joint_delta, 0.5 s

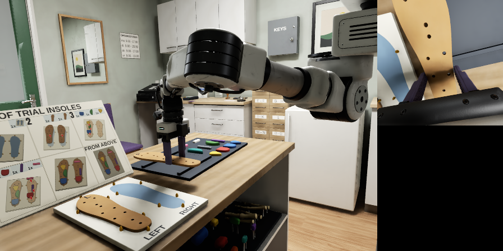R joints -71 105 94 115 77 80 -44, 673 106 80, 0 0 -100, 5 -100 0, 60. Torso joints 604. Base. Camera 137 709 327, 61 -77 -18, -79 -61 -5

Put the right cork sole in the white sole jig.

R350490501505509503656488 B500500500
